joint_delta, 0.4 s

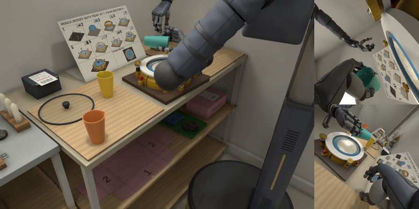R joints 60 42 -59 63 101 -75 -72, 600 -268 973, 0 0 -100, 14 99 0, 40, tips 14 19 124, 24 74 125, 6 75 125, -10 40 66, -21 39 60. L joints 38 20 -97 105 -66 -73 27, 478 -33 993, 97 25 -5, -26 92 -29, 46, tips 16 -16 124, 21 -77 125, 4 -76 125, -12 -74 121, -28 -104 102. Torso joints 803. Base. Camera -28 913 1396, 41 -72 -56, -87 -49 -1

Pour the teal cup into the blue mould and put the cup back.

R500501500502500500501501t500500500i500500500m500500500r500500500l500500500 L499489455481400456472485t500487498i500509499m500503499r500500500l500500500 B500500500
